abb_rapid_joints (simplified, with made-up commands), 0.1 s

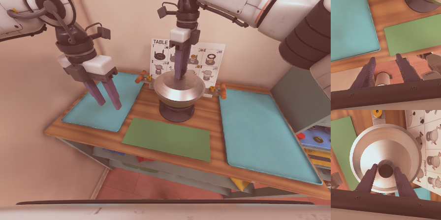R joints 106 6 -93 49 -78 99 166, 578 -67 231, 0 0 -100, 84 -54 0, 48. L joints 109 47 -93 109 -74 96 -134, 418 199 207, 0 0 -100, -29 -96 0, 58. Torso joints 379. Base. Head 0 50. Camera 147 0 494, 64 0 -77, 0 -100 0
T_ROB_R: MoveAbsJ [105.7,6.2,-92.9,48.9,-77.5,99.3,166.0], v10, fine, tool0;
T_ROB_R: g_MoveTo 48.4;
T_ROB_L: MoveAbsJ [109.3,46.9,-93.0,109.0,-74.0,96.2,-134.5], v10, fine, tool0;
T_ROB_L: g_MoveTo 57.6;
Set_torso [379.2];
Set_base [0.0,0.0,0.0];
Set_head [0.0,50.0];

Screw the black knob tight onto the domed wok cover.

T_ROB_R: MoveAbsJ [105.7,6.2,-92.9,48.9,-77.6,99.3,165.5], v10, fine, tool0;
Set_base [0.0,-0.1,0.0];
